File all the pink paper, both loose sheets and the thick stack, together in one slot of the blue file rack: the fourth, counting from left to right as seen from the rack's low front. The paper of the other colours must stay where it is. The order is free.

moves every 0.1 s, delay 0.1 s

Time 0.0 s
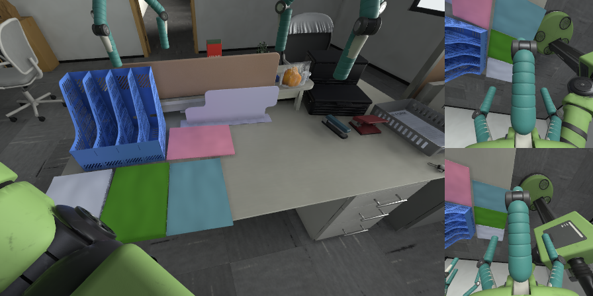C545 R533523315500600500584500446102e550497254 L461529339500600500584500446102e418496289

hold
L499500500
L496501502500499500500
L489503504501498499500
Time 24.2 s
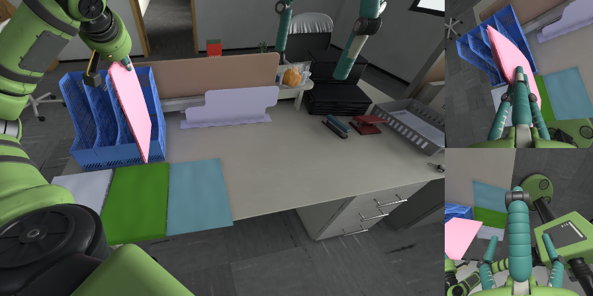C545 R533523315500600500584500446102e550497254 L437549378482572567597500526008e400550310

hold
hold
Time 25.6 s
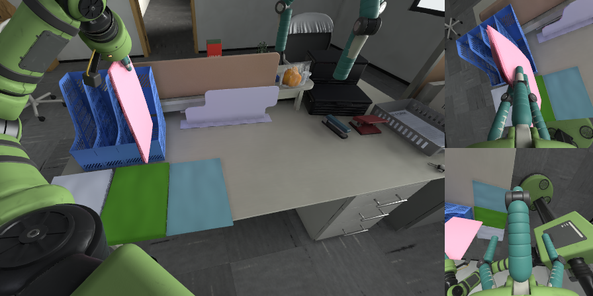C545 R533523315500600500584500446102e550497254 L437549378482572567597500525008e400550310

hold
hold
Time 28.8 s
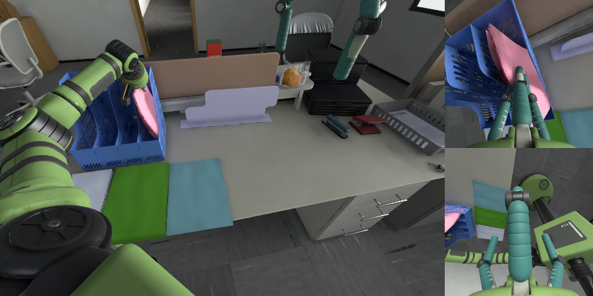C545 R533523315500600500584500446102e549497255 L423587423482572567597499526008e409561320

hold
hold
hold
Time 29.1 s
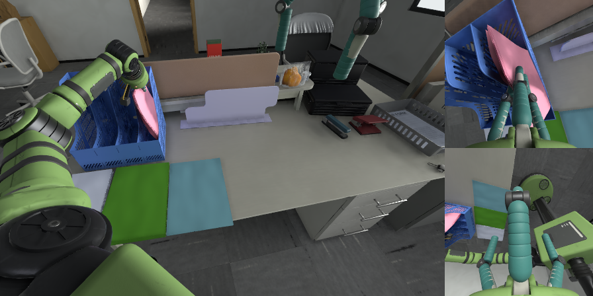C545 R533523315500600500584500446102e550497255 L423587423482572567597499526008e410561320

L504495501
L508490502
L511488503
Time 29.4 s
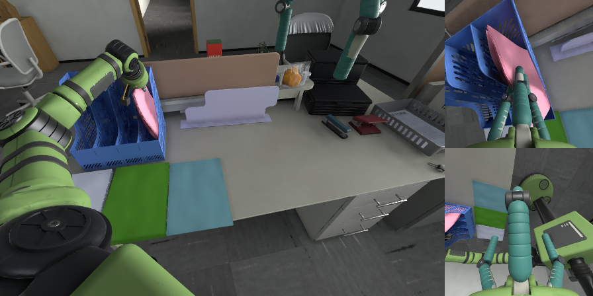C545 R533523315500600500584500446102e549497255 L423587423482572567597500526008e410561321

L510490502
hold
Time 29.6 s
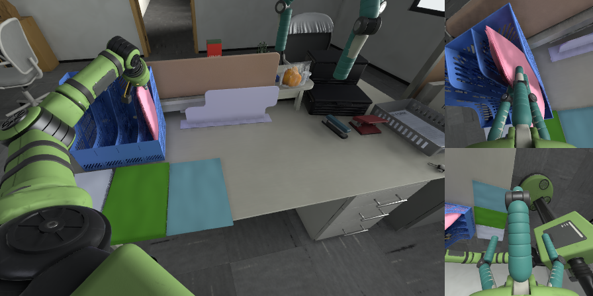C545 R533523315500600500584500446102e550497254 L425585423482572567597499526008e411562322

hold
L497500499
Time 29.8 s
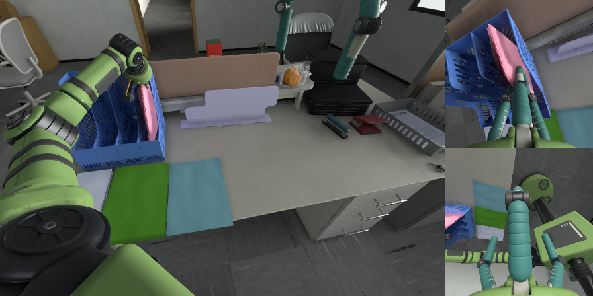C545 R533523315500600500584500446102e549497254 L426584424482572567597500526008e412562322

L493503498
L489506498
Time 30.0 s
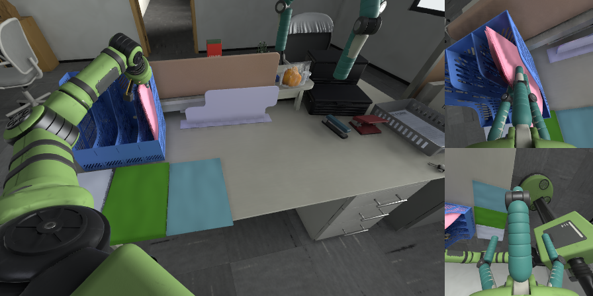C545 R533523315500600500584500446102e550497254 L426584424482572567597499526008e412562322

L487506497
L487506497
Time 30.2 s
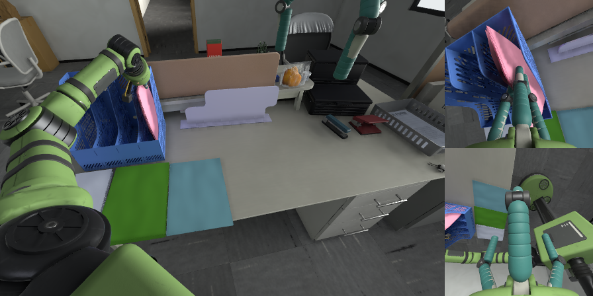C545 R533523315500600500584500446102e549497254 L424585423482572567597499526008e411561321

L490506497
L498507499
